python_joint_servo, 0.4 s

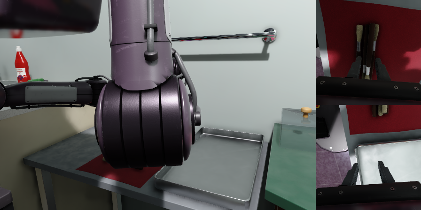R joints -20 11 -22 118 20 -95 -84, 323 -151 832, 0 0 -100, 100 -3 0, 46. L joints 0 3 -26 88 -30 -85 -35, 384 45 756, 0 0 -100, 100 -3 0, 32. Torso joints 811. Base. Camera -218 -392 1104, 86 44 -25, 44 -90 -4
right.servo_j([-0.351, 0.186, -0.383, 2.058, 0.357, -1.666, -1.472])
right.gripper.move(0.046)
left.servo_j([-0.006, 0.051, -0.456, 1.528, -0.531, -1.486, -0.617])
left.gripper.move(0.032)
torso.move(0.811)
base.move(0.000, 0.000, 0.000)

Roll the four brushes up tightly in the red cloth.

left.servo_j([-0.053, 0.026, -0.406, 1.628, -0.561, -1.566, -0.634])
